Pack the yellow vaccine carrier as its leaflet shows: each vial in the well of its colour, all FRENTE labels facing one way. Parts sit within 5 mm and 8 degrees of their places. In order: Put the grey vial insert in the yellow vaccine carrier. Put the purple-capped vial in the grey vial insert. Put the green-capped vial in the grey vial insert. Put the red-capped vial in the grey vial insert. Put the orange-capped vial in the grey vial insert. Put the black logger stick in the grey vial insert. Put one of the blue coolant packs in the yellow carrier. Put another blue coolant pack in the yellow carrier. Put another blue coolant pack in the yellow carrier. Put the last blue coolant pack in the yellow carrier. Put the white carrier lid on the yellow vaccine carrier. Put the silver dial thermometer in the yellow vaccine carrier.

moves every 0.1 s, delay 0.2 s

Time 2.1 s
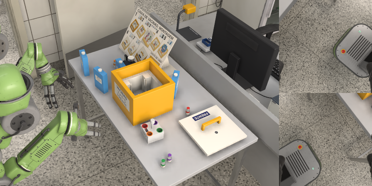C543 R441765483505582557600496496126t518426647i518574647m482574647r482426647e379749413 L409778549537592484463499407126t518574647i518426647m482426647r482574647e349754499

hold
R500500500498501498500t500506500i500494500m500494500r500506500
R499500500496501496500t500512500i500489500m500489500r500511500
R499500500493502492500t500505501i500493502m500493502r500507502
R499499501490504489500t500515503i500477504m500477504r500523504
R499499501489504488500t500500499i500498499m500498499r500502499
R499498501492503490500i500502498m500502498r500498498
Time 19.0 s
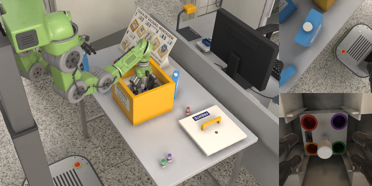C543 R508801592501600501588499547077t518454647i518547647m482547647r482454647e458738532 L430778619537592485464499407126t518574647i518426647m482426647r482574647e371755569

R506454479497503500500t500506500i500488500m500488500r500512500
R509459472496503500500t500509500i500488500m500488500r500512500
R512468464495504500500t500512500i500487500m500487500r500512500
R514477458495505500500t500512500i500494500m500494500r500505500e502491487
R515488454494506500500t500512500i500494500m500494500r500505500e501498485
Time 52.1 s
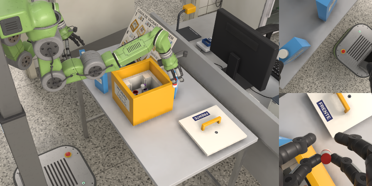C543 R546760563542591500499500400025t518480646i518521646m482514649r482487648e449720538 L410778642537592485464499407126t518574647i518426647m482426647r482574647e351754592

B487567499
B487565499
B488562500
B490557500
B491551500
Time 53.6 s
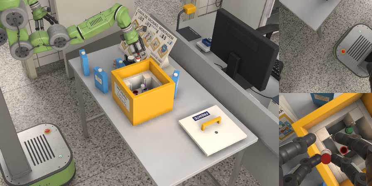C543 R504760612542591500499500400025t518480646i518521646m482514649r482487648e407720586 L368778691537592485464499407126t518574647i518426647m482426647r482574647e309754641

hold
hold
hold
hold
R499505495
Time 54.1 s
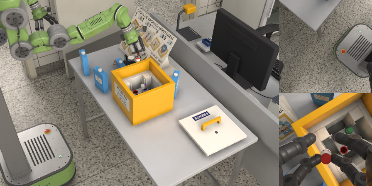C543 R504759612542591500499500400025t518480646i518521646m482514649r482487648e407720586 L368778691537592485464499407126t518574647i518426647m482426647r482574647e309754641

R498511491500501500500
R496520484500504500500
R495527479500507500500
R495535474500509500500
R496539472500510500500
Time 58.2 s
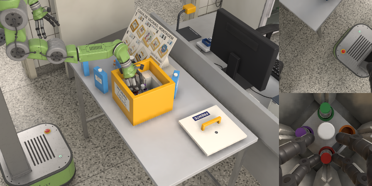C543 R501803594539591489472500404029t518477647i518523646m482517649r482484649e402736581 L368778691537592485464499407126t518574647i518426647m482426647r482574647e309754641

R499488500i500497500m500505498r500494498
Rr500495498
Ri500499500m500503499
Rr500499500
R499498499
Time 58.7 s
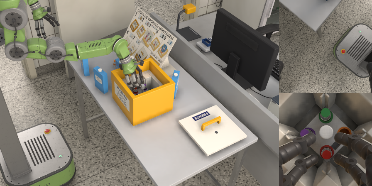C543 R501798594539591489472500404025t518480647i518521646m482520647r482480647e402734581 L368778691537592485464499407126t518574647i518426647m482426647r482574647e309754641

R499491499500499499500m500499499
R499482499500497499500m500499500
R499468500500494500500
R498457501500491501500
R495453509500490502500
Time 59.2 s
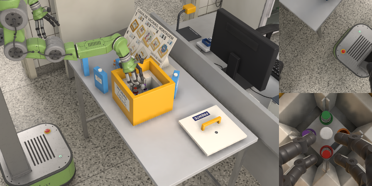C543 R501793594540591490475500403024t518480647i518520646m482521647r482479647e401733581 L368778691537592485464499407126t518574647i518426647m482426647r482574647e309754641

R491456520500488503500
R485469534500487503500
R481485545500486503500
R479498550500485503500
R478503552500484503500
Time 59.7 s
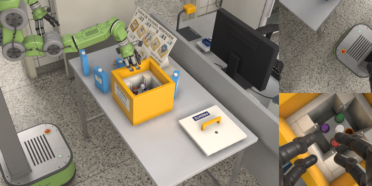C543 R497774604539592498495500400024t518480647i518520646m482520647r482479647e400726582 L368778691537592485464499407126t518574647i518426647m482426647r482574647e309754641

R478506551500482502500
R478508550501481502500
R478509550501480501500
R478509550502479500500
R479509550502479499500
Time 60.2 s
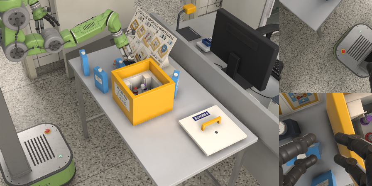C543 R486776631534594509525500403024t518480647i518520646m482520647r482479647e398726588 L368778691537592485464499407126t518574647i518426647m482426647r482574647e309754641

R479510549502479499500
R479514548502480499500
R480518547502480498500
R481525545503480497500e500513513
R482530542503481497500
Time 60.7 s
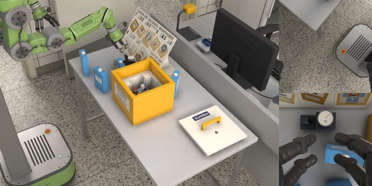C543 R476783657530593522558501419024t518480647i518520646m482520647r482479647e397728594 L368778691537592485464499407126t518574647i518426647m482426647r482574647e309754641

R484537535503484497500
R487541529502488498500
R491546519502493499500
R495545512502497499500
R498537504
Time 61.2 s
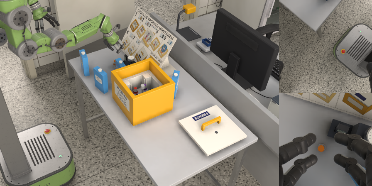C543 R468801677526591532578500438024t518480647i518520646m482520647r482479647e398734602 L368778691537592485464499407126t518574647i518426647m482426647r482574647e309754641

R499525500
R500512498
hold
hold
hold
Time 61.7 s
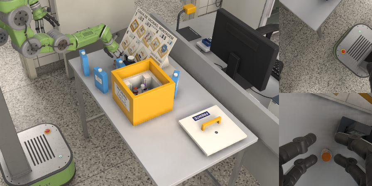C543 R468815679526591534579500439024t518480647i518520646m482520647r482479647e400738604 L368778691537592485464499407126t518574647i518426647m482426647r482574647e309754641

R499502499
R499506499
R499510499
R500511499
R500510499
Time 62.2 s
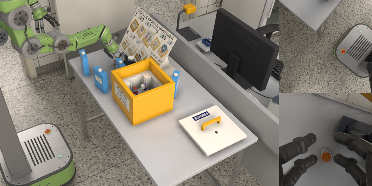C543 R468816679526590534579500439024t518480647i518520646m482520647r482479647e400738604 L368778691537592485464499407126t518574647i518426647m482426647r482574647e309754641

R500508499
R499504499
hold
hold
hold
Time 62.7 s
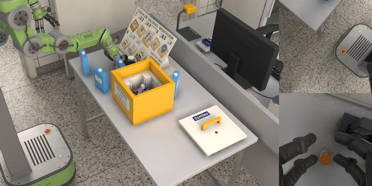C543 R468821679526590534579500439024t518480647i518520646m482520647r482479647e400739605 L368778691537592485464499407126t518574647i518426647m482426647r482574647e309754641

Rm500491500r500509500
Rm500490500
Rm500491499r500510499
Rm500493499r500508499
Rm500489497r500512498
Rm500487496
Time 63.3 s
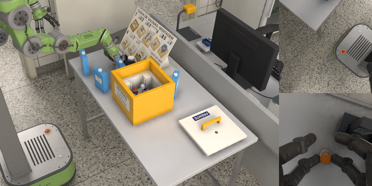C543 R468821679526590534579500439024t518480647i518520646m482514648r482485648e400739605 L368778691537592485464499407126t518574647i518426647m482426647r482574647e309754641

Rm500485495r500514496
Rm500484494r500517493
Rm500484493
hold
hold
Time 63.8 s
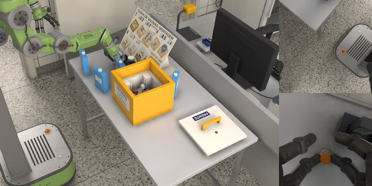C543 R468821679526590534579500439024t518480647i518520646m482513648r482486649e400739605 L368778691537592485464499407126t518574647i518426647m482426647r482574647e309754641

R499491499
R499480498
R501466496
R502455493
R505448488500499500500
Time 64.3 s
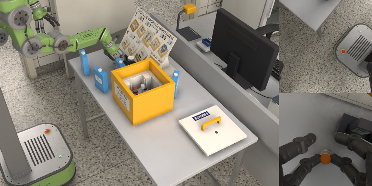C543 R468817679526590534579500439024t518480647i518520646m482513648r482486649e399739604 L368778691537592485464499407126t518574647i518426647m482426647r482574647e309754641

R507446482500498500500
R510448476500497500500
R513450470499496501500
R515455464499495501500
R517459461499494501500
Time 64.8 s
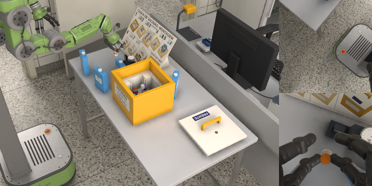C543 R470792672526590535581500441024t518480647i518520646m482513648r482486649e397733598 L368778691537592485464499407126t518574647i518426647m482426647r482574647e309754641

R518464457499494500500e507491485
R519466454500494500500e508491485
R520471451500494501500e510490485
R521473451500494501500e513488486
R521477449499494500500e514490486
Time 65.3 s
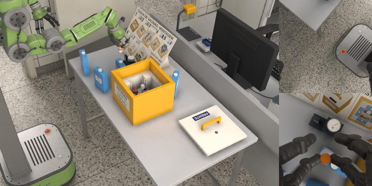C543 R478773652522590537586500449024t518480647i518520646m482513648r482486649e399728590 L368778691537592485464499407126t518574647i518426647m482426647r482574647e309754641

R521479448499494500500
R522482448499495500500
R522485447500495500500
R522490447500494500500
R522496446499494500500
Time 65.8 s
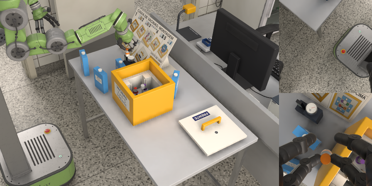C543 R489761626518590539591500458024t518480647i518520646m482513648r482486649e405722582 L368778691537592485464499407126t518574647i518426647m482426647r482574647e309754641

R521505448499494500500
R520516450499495500500
R517529457500495500500
R514539464500496500500
R510548473
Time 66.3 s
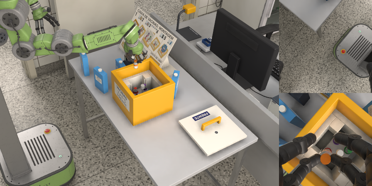C543 R500762599514590540595500468024t518480647i518520646m482513648r482486649e415719573 L368778691537592485464499407126t518574647i518426647m482426647r482574647e309754641

R507552481499499499500
R503553489499499499500
R501550495
R500540499
R499527500
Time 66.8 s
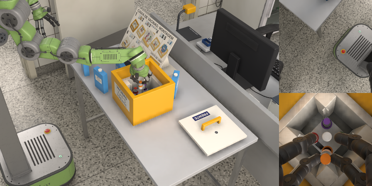C543 R505785586511590541596501473024t518480647i518520646m482513648r482486649e422725567 L368778691537592485464499407126t518574647i518426647m482426647r482574647e309754641

R499513501
hold
hold
hold
hold
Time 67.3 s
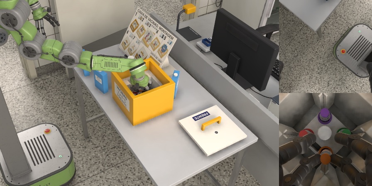C543 R506798585511590541596501473024t518480647i518520646m482513648r482486649e422730567 L368778691537592485464499407126t518574647i518426647m482426647r482574647e309754641

hold
R499499501
hold
R498498501
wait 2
R499500500
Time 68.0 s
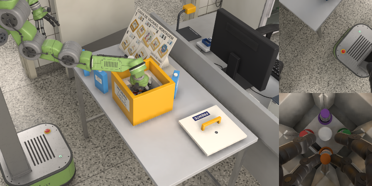C543 R505798586511591541596500473024t518480647i518520646m482513648r482486649e422730567 L368778691537592485464499407126t518574647i518426647m482426647r482574647e309754641

R500502500500500502500
R500503500499500503500
R500504500499500503500
R499505500
R498505500
R499504500
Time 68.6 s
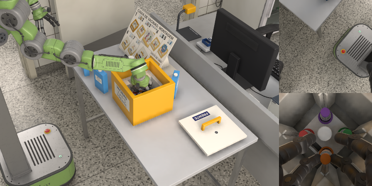C543 R506799586508591540596503473024t518480647i518520646m482513648r482486649e425729567 L368778691537592485464499407126t518574647i518426647m482426647r482574647e309754641

R499504500
R498505501
R498505501
R498505501
R499504500
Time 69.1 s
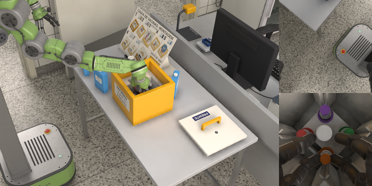C543 R506802586508591540596504473024t518480647i518520646m482513648r482486649e425729567 L368778691537592485464499407126t518574647i518426647m482426647r482574647e309754641

R498504500
R499502500
hold
hold
hold
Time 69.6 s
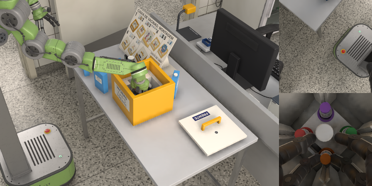C543 R506805586508591540596504473024t518480647i518520646m482513648r482486649e425730567 L368778691537592485464499407126t518574647i518426647m482426647r482574647e309754641

Rm500498499r500502499
Rm500499500r500501500
Rt500499500i500501500m500501500r500499500
R498498500t500498500i500502500m500501500r500499500
R498492500t500497500i500503500m500502500r500498500e498501500
R499485500t500498500i500502500e498500500
R499481500t500501500i500499500
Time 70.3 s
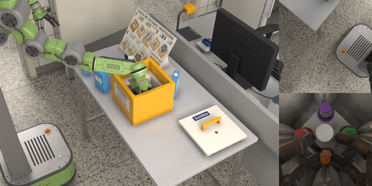C543 R505805586508591540596504473027t518478647i518521646m482515648r482484649e425730567 L368778691537592485464499407126t518574647i518426647m482426647r482574647e309754641

R499482500t500502500i500498500m500501499r500499499
R499488501t500502500m500506499r500496498
Rm500505499r500495498
Rr500497499
hold
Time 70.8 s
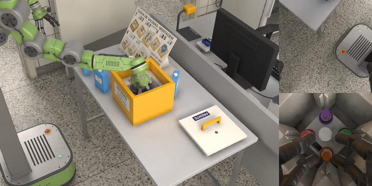C543 R506798586508591540596503472026t518479647i518521646m482519647r482481648e424729567 L368778691537592485464499407126t518574647i518426647m482426647r482574647e309754641

R498498500t500498500i500502500m500502500r500498500
R498490500
R498480501500501499500
R498466505497501495500
R495457512494502490500
R491453523491505483500
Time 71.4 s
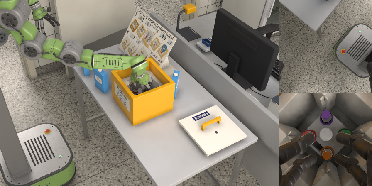C543 R506794586509591540596503472029t518478647i518522646m482522647r482478647e423728567 L368778691537592485464499407126t518574647i518426647m482426647r482574647e309754641

R487456534489509479500
R484466545493513478500
R483478553499516480500
R483492556506517486500e464518513
R484500556511516493500e476514511
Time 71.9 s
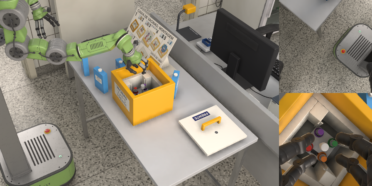C543 R502774599539589524588472462029t518477647i518523646m482523647r482477647e403732576 L368778691537592485464499407126t518574647i518426647m482426647r482574647e309754641

R485508555515516500500
R485511554517516504500
R485515554517516506500
R484516554517516508500
R485516553515516509500
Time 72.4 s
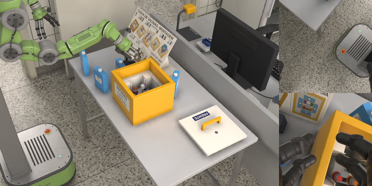C543 R495774627554581524570474433029t518477647i518523646m482523647r482477647e392738582 L368778691537592485464499407126t518574647i518426647m482426647r482574647e309754641

R485517553512517509500
R485518554507517508500
R485518554502517506500
R485521552497515502500
R485526549493513498500
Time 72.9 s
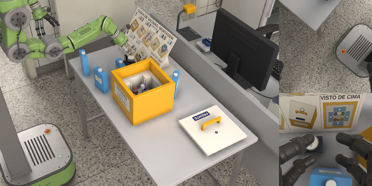C543 R489783655550582527548499412029t518477647i518523646m482523647r482477647e395737592 L368778691537592485464499407126t518574647i518426647m482426647r482574647e309755641

R487532541491509496500
R490535531491505496500
R494532516
R497524505
R499513498
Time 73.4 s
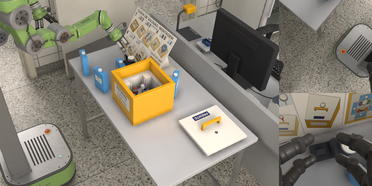C543 R483798678555583506529488405029t518477647i518523646m482523647r482477647e401733614 L368778691537592485464499407126t518574647i518426647m482426647r482574647e309754641

hold
hold
hold
R500500499
hold
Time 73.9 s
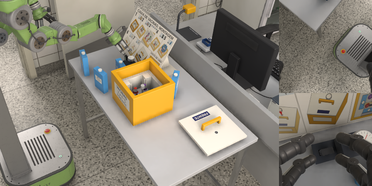C543 R482804679556583506529487405029t518477647i518523646m482523647r482477647e402733616 L368778691537592485464499407126t518574647i518426647m482426647r482574647e309754641

R500502498499499500500
R500505496499496499500
R503509496500495499500
R506513498500496500500
R508513500500498500500
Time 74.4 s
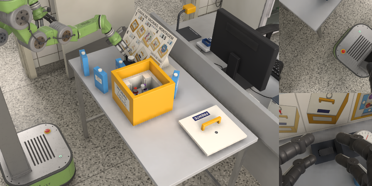C543 R482806679556583506531486406029t518477647i518523646m482523647r482477647e402734616 L368778691537592485464499407126t518574647i518426647m482426647r482574647e309754641

R507512500
R504507500
hold
hold
R499499498
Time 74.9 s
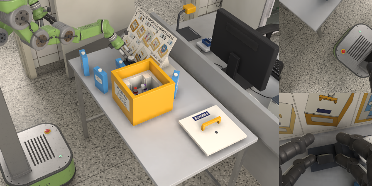C543 R486812679556583508534486407029t518477647i518523646m482523647r482477647e405734617 L368778691537592485464499407126t518574647i518426647m482426647r482574647e309754641

hold
hold
hold
R501500499
hold
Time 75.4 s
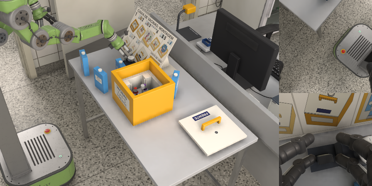C543 R486812679556583508534486407029t518477647i518523646m482523647r482477647e405734617 L368778691537592485464499407126t518574647i518426647m482426647r482574647e309754641

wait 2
Rm500491500r500509500
hold
Rm500490500r500510500
Rm500490499r500510499
Rm500489498r500511498
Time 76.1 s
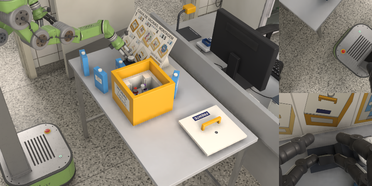C543 R486812679556583508534486407029t518477647i518523646m482518648r482481648e405734617 L368778691537592485464499407126t518574647i518426647m482426647r482574647e309754641

Rm500488497r500512497
Rm500488497
hold
Rr500513497
hold
hold
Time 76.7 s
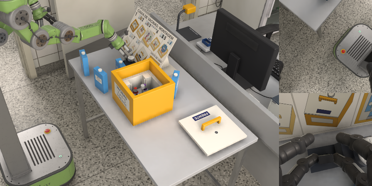C543 R486812679556583508534486407029t518477647i518523646m482517649r482482649e405734617 L368778691537592485464499407126t518574647i518426647m482426647r482574647e309754641

R500493498
R501484497
R502469498
R501458497
R501449492
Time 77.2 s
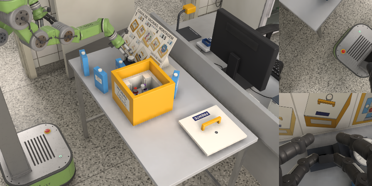C543 R486808678556583508534486407029t518477647i518523646m482517649r482482650e404734616 L368778691537592485464499407126t518574647i518426647m482426647r482574647e309754641

R502446487
R504447480
R505450474
R507455466
R508460461500500501500
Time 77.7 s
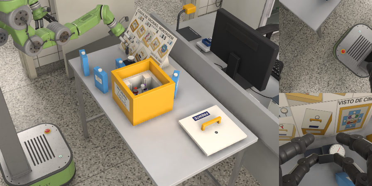C543 R487783672556582509535486407029t518477647i518523646m482517649r482482650e401730610 L368778691537592485464499407126t518574647i518426647m482426647r482574647e309754641

R509466455
R509470451501500501500
R510475448
R511479447500500501500
R511484446500500501500
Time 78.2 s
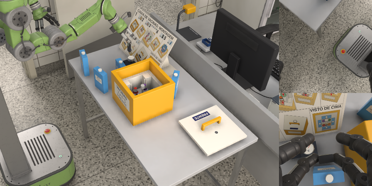C543 R491765651555583510535488407029t518477647i518523646m482517649r482482650e399728598 L368778691537592485464499407126t518574647i518426647m482426647r482574647e309754641

R511487445
R510488445500499501500
R510489445
R510490445501500500500
R510493445
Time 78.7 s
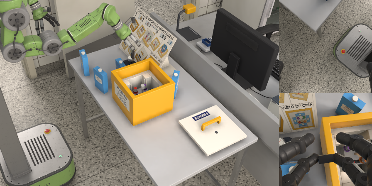C543 R497757623554583512537489408029t518477647i518523646m482517649r482482650e396728586 L368778691537592485464499407126t518574647i518426647m482426647r482574647e309754641

R510499445500500501500
R510507447
R509522455500500501500
R506536466501500500500
R503547481
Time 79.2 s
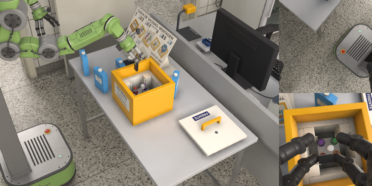C543 R502757596553584513537490408029t518477647i518523646m482517649r482482650e396728577 L368778691537592485464499407126t518574647i518426647m482426647r482574647e309755641

R500552493
R499552499
R498548501
R498536501
R498524501
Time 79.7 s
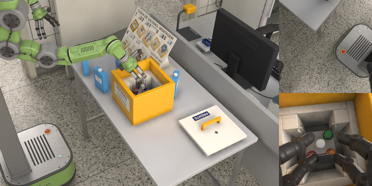C543 R503782589553584514537492408029t518477647i518523646m482517649r482482650e394736574 L368778691537592485464499407126t518574647i518426647m482426647r482574647e309755641

R499511501
hold
R499499500
hold
hold
hold
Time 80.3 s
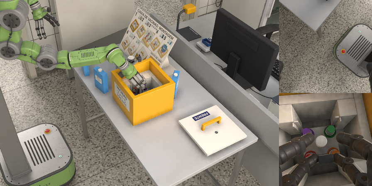C543 R503791589553584513537491408029t518477647i518523646m482517649r482482650e393740574 L368778691537592485464499407126t518574647i518426647m482426647r482574647e309754641

R498499500
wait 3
R498500501500499500500
R498501502499497499500
R498503502499497499500
R498504501
R499505500
